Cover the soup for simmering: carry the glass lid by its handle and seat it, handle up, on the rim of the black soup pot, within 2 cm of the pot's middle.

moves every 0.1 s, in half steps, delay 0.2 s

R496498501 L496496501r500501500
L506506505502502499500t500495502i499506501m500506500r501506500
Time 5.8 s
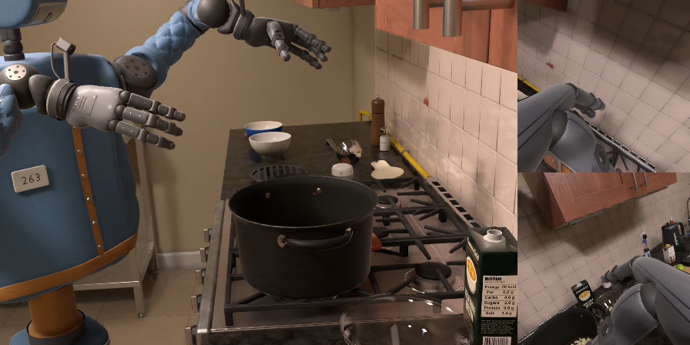C517 R456545485574551543556488418096t517487622i529606624m506607625r482607621e372572432 L522531568555555437427495432096t517513622i529394624m506393625r482393621e456512655

L520520513508504498500t500489502i499511501m500512500r501512500
L534538525513506496500i499511501m500512500r501512500
L542550538519508494500t500489500i499512500m500512500r501512500
L541558546526510495500t500490500i499512500m500512500r501512500
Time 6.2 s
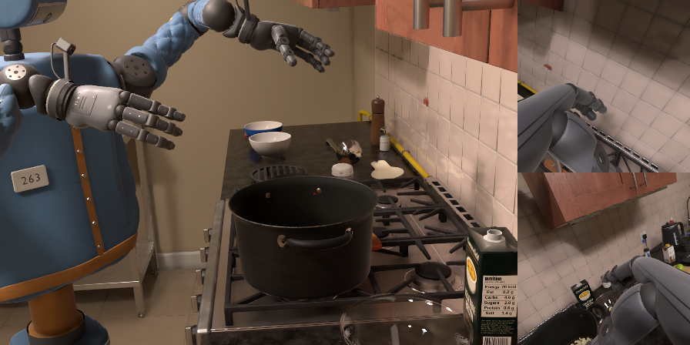C517 R456545485574551543556488418096t517487622i529606624m506607625r482607621e372572432 L525534570554557438426498433087t517505624i528403625m506402625r483402621e455513655

R496496499 L533562551531512493500t500490500i499511500m500512500r501512500
L523564552533514492500t500489500i499511500m500512500r501512500
L513560552533514492500t500489500i500505500m500505500r500505500
L504558551531514493500t500491500i500505500m500505500r500505500
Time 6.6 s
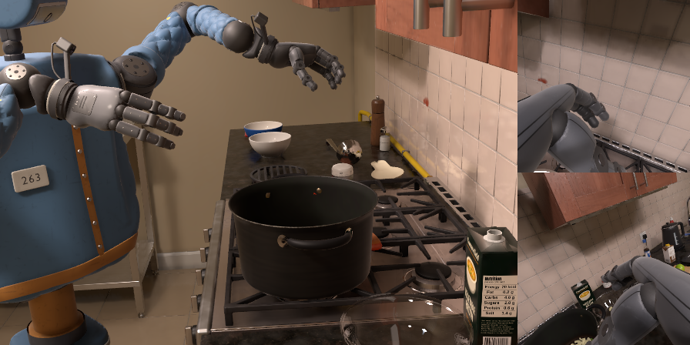C517 R456545485574551544556488418096t517487622i529606624m506607625r482607621e372572432 L534549580552566446420515442060t517493624i527417625m506416625r484417621e450513658

L498556551531514493500t500498500i500503500
L491556548533514492500t501485497i499512498m500508498
L487556548533514492500t500500499i500501500m500501500
L480558547531514493500t501486498i499507499m500505500e483502505
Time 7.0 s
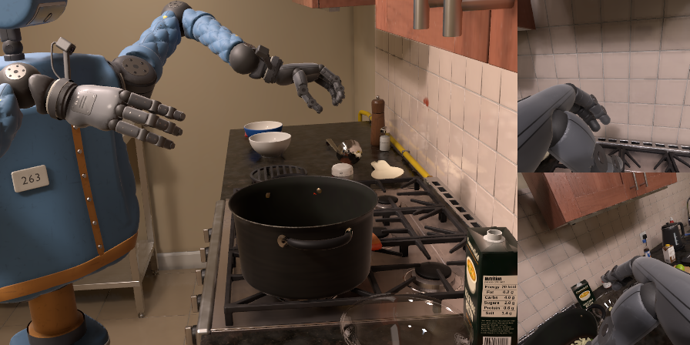C517 R456545485574551544556488418096t517487622i529606624m506607625r482607621e372571432 L536563592550575458416532457045t517484624i526423625m506423625r485423621e444513659

L476562547531514493500t499505501i500495501m500498501
L469566542533514492500
L464572542533514492500
L461572536529512494500
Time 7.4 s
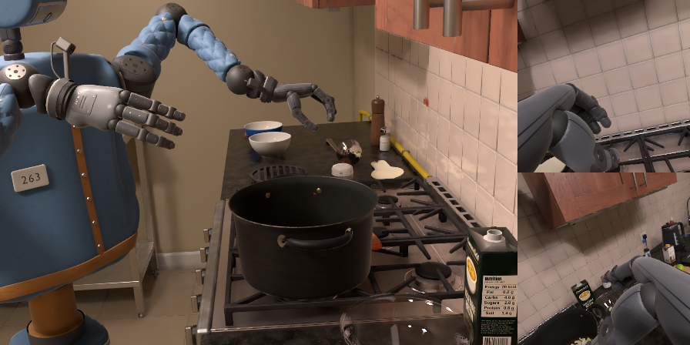C517 R456545485574551544556488418096t517487622i529606624m506607625r482607621e372571432 L532577603551581471414545476034t517477623i526427625m506426624r485423621e439514661

L460568528524510495500
L465556516518508497500t500501500
L474542510512506499500
L483524505
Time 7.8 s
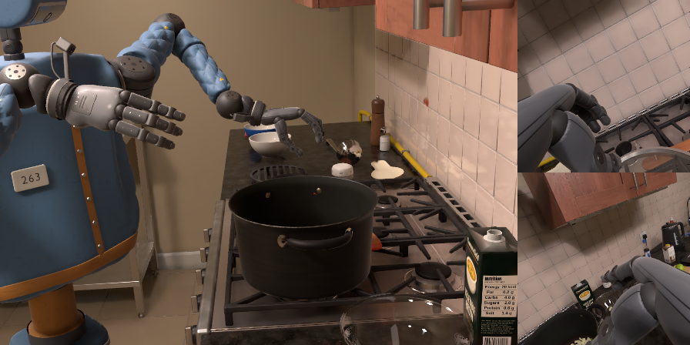C517 R456545485574551544556488418096t517487622i529606624m506607625r482607621e372571432 L524593610553583484415552493041t517482624i526424625m506424625r485423621e436520664

L490508501502500499500
hold
hold
hold
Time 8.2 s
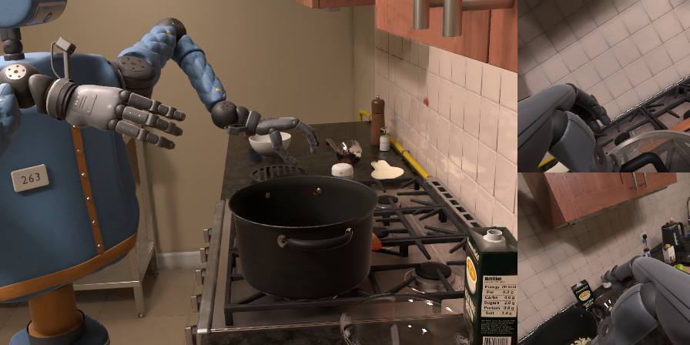C517 R456545485574551544556488418096t517487622i529606624m506607625r482607621e372571432 L521598611553584486415553497042t516482623i526424625m506424625r485423621e437523665

hold
hold
L496494501
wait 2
L494498502t500499500i500501500m500501500r500501500
L488510501t500495500i499506500m500505500r500505500
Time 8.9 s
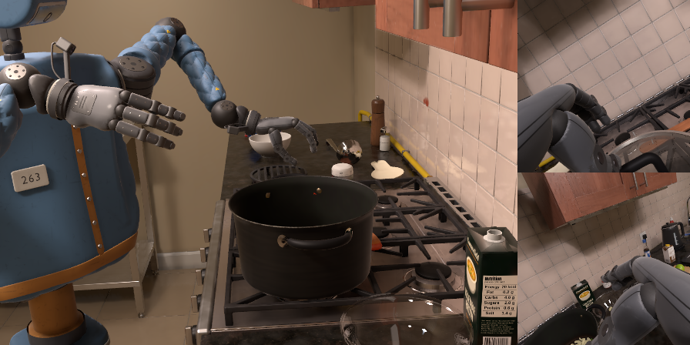C517 R456545485574551543556488418096t517487622i529606624m506607625r482607621e372571432 L521598611553584486415553497042t516482623i526424625m506424625r485423621e436523665

L482526503
L486538502500502500500t500495500i499506500m500505500r500505500e517520501
L492544502t500496500i499506500m500505500r500505500
L500540500t500496500i499506500m500505500r500505500
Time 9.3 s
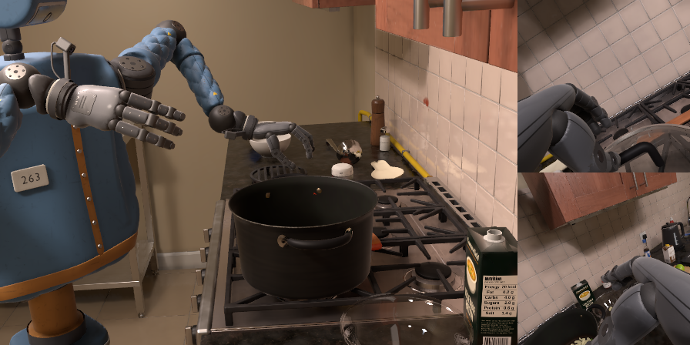C517 R456545485574551544556488418096t517487622i529606624m506607625r482607621e372571432 L519602612553584486415553497033t517478624i526429625m506428625r485428621e436525665

L505530496t500496500i499506500m500505500r500505500
R496498499 L506518498t500496500i499506500m500505500r500505500
L502510499t500496500i499507500m500505500r500505500
L499504498t500496500i499507500m500505500r500505500
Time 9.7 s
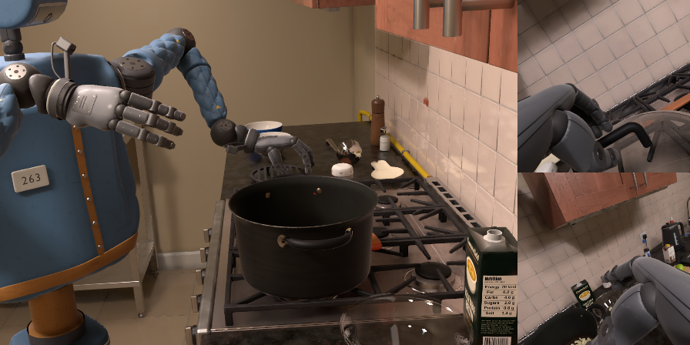C517 R456545485574551543556488418096t517487622i529606624m506607625r482607621e372572432 L520610612553584486415553497022t517474624i525436625m506434625r486434621e442530665

Lt500495500i500502499m500505500r500505500
L496498501t500495500m500505500r500505500
Lt500495500i500500499m500505500r500505500
Lt500495500m500500499r501506500
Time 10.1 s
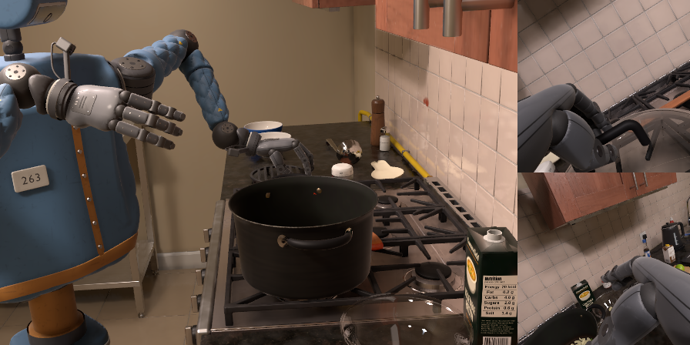C517 R456545485574551543556488418096t517487622i529606624m506607625r482607621e372572432 L521611611553584486415553497012t517469624i525440625m506440625r486440621e444531665

Lt500499499i500501499m500501499r500501499
Lt502485495i499510497m500505498r500504498
Lt504471487i499517493m500511496r500506497
Lt505462480i498522490m500513494
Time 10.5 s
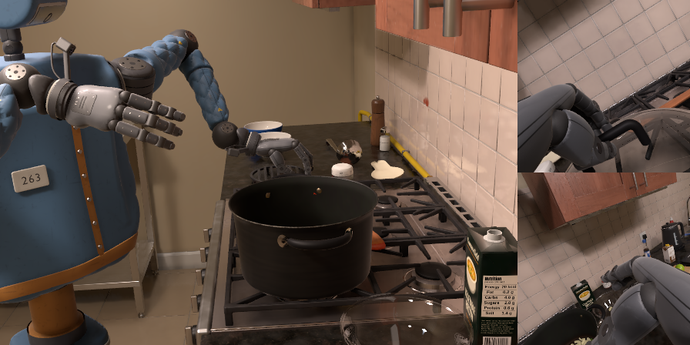C517 R456545485574551543556488418096t517487622i529606624m506607625r482607621e372572432 L521612611553584486415553498009t517466624i525440624m506441625r486442622e444531665

hold
Lt506464481r500505498
hold
L498490499
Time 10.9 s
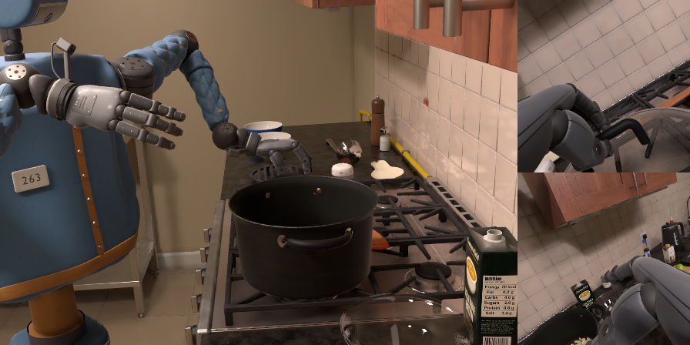C517 R456545485574551543556488418096t517487622i529606624m506607625r482607621e372572432 L520612612552584486415553498003t516463622i524443624m506445624r487444621e444531665

L498488499
L496488499
hold
hold
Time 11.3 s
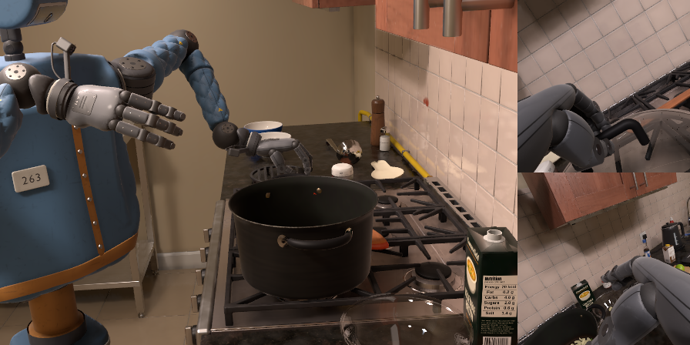C517 R456545485574551543556488418096t517487622i529606624m506607625r482607621e372572432 L521611611553584486415553497003t516463622i524443624m506445624r487444621e444531665

L496480499
L498466499
L502448499
L510430497t506474486i498521490m500507497r500502499
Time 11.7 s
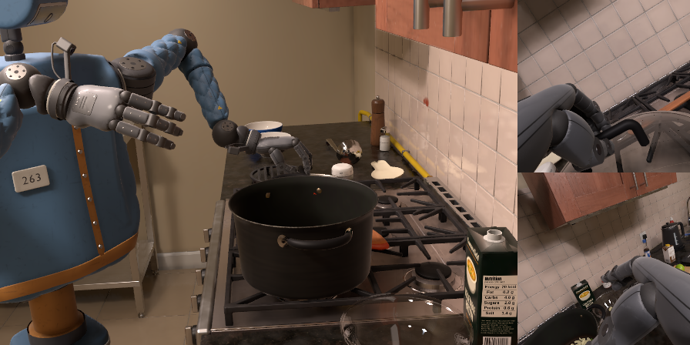C517 R456545485574551543556488418096t517487622i529606624m506607625r482607621e372572432 L521608611553584486415553497000t517455620i524444623m506449622r487447619e442529665

L524412489
L535404484500502500500r500503499
L536402475500504500500t506473485
L532400468500504500500t506472485m500507497e508444477
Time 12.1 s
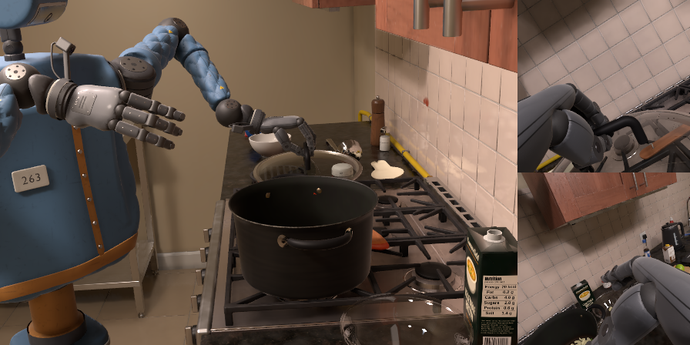C517 R456545485574551543556488418096t517487622i529606624m506607625r482607621e372572432 L525595610552584486415552498000t516456620i524445623m506450622r487448619e438523665

L526402455499506498500e516444470
L523408443499506498500
L517422428499506498500
L511434418499506498500
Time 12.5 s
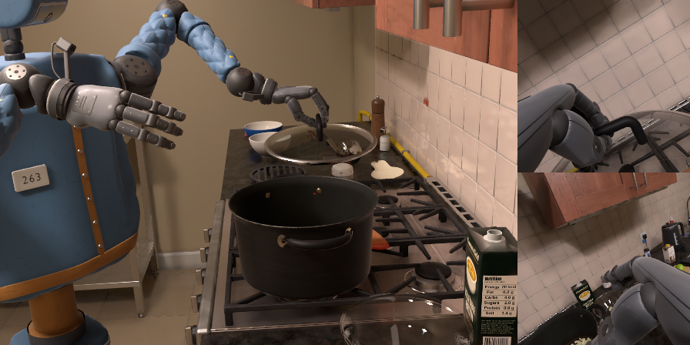C517 R456545485574551543556488418096t517487622i529606624m506607625r482607621e372572432 L533573600551585484414551501000t516456621i524446623m506450622r487448619e441508658

L504450407500508500500
L498462401500508500500
L491476398499508498500e576512467
L487486398499508498500e584528467
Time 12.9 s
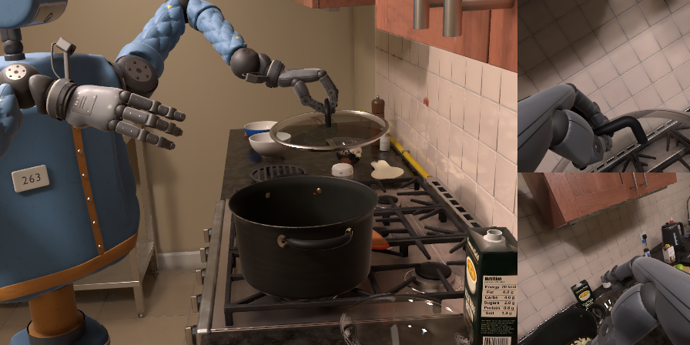C517 R456545485574551543556488418096t517487622i529606624m506607625r482607621e372572432 L535564583549585482414551505000t516456621i524446623m506450622r487448619e449504653

L481492397499508498500e591546463
L475494401500508500500r500503499e591562463
L475494422500506500500e575564470
L478490446499504498500e556568479
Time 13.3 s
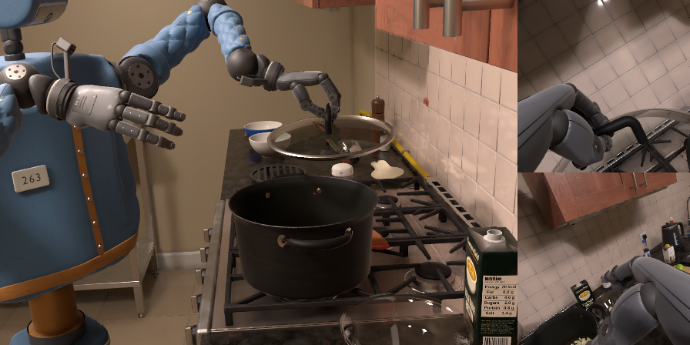C517 R456545485574551543556488418096t517487622i529606624m506607625r482607621e372571432 L533564560548585480414551510000t516456621i524446623m506450622r487448619e467509646

L479490456498504499500
L482490461498504499500
L481492456499504498500e526468453
L474492439499504498500t506473485r500503498e524412424
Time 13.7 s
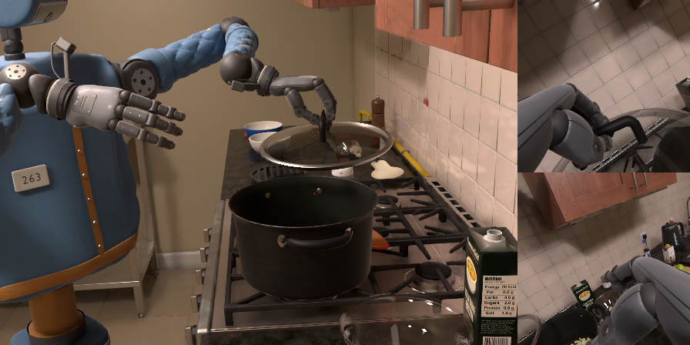C517 R456545485574551543556488418096t517487622i529606624m506607625r482607621e372571432 L529564547547586479414550512000t516456621i524446623m506450622r487449619e483526639

L463496423500506500500e524406403
L459500416498506501500e523422391
L456502413498506501500e519436380
L455502417500506500500
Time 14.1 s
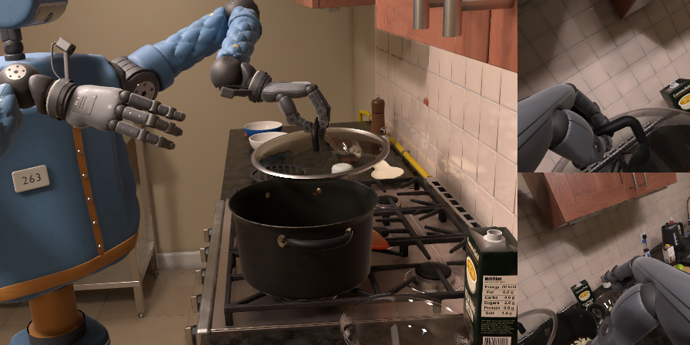C517 R456545485574551543556488418096t517487622i529606624m506607625r482607621e372572432 L524565534547586478415550515000t516456621i524446623m506451622r487450618e487511625

L458500429
L466500447500504500500e507492431
L477498463e514512461
L487496483e511514480
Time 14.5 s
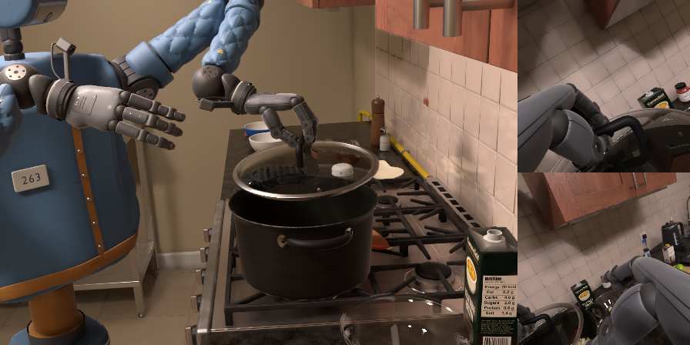C517 R456545485574551543556488418096t517487622i529606624m506607625r482607621e372571432 L515567517546586476415550518000t517456621i524446623m506451622r487450618e490500601

hold
L496492501
hold
hold
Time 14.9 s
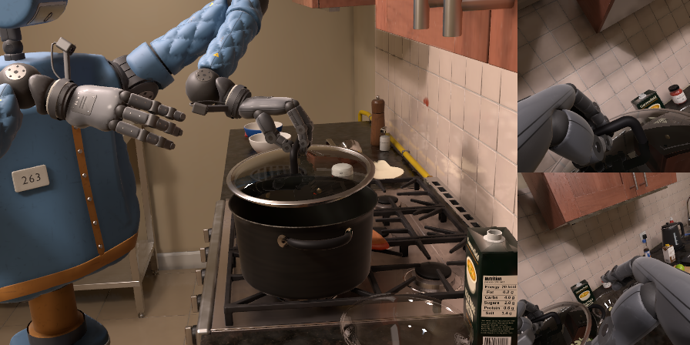C517 R456545485574551543556488418096t517487622i529606624m506607625r482607621e372571432 L513568513545586476415550518000t517456621i524446623m506451622r487450618e492502595

hold
L497494503
L497496503
hold
